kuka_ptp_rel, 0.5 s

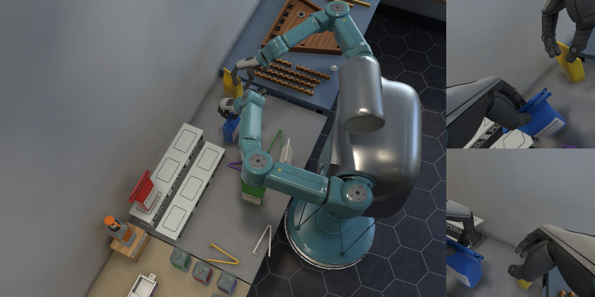R joints 73 71 -70 122 54 -56 82, 509 -252 211, 12 44 -89, 97 -26 0, 27, tips 16 25 124, 21 68 126, 4 68 126. L joints 100 -2 -99 81 58 -69 76, 524 -110 189, 0 1 -100, -96 28 0, 11, tips 15 -33 124, 21 -58 125, 4 -59 125. Torso joints 314. Base. Camera 275 738 1641, 15 -43 -89, -97 -21 -6

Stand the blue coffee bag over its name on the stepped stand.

R: PTP_REL {A1 -0.11, A2 0.04, A3 -0.04, A4 -0.02, A5 -0.10, A6 0.14, A7 0.01}
R: GRIP(27.7)
L: PTP_REL {A1 2.37, A2 12.49, A3 5.52, A4 7.05, A5 3.20, A6 -2.32, A7 -7.97}
L: GRIP(0.0)
